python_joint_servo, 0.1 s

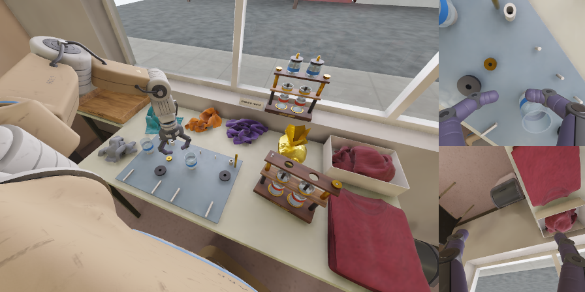R joints -25 133 37 103 -67 16 61, 460 -430 371, 40 -10 -91, 26 97 0, 126, tips 0 -74 146, 0 74 147. L joints 100 62 -125 93 -62 2 -86, 357 465 77, 0 -1 -100, 89 -45 0, 35, tips 0 26 130, 0 -26 131. Torso joints 437. Base. Head 36 48. Camera 91 47 626, 54 39 -74, 59 -81 0
right.servo_j([-0.444, 2.323, 0.646, 1.796, -1.168, 0.275, 1.067])
right.gripper.move(0.126)
right.move_thumb(0.000, -0.074, 0.146)
right.move_index(0.000, 0.074, 0.147)
left.servo_j([1.741, 1.084, -2.173, 1.629, -1.076, 0.038, -1.503])
left.gripper.move(0.035)
left.move_thumb(0.000, 0.026, 0.130)
left.move_index(0.000, -0.026, 0.131)
torso.move(0.437)
base.move(0.000, 0.000, 0.000)
head.move(0.627, 0.837)

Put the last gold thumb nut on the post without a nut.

right.servo_j([-0.445, 2.324, 0.646, 1.796, -1.168, 0.276, 1.067])
left.servo_j([1.647, 1.138, -2.166, 1.563, -1.007, 0.013, -1.558])
head.move(0.626, 0.837)
